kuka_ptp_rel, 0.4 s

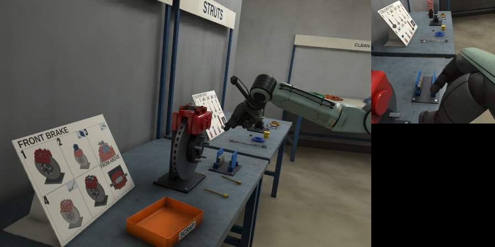R joints -28 4 100 -46 -84 116, 613 100 979, 59 11 -80, 18 -98 0, 22, tips 20 27 149, 20 85 150, 8 52 89, -14 49 80. Torso joints 788. Base. Camera -88 1060 1241, 69 -69 -22, -69 -71 9

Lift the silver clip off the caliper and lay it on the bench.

PTP_REL {A1 -1.71, A2 6.17, A3 5.76, A4 1.74, A5 -6.57, A6 -11.16}
GRIP(21.5)
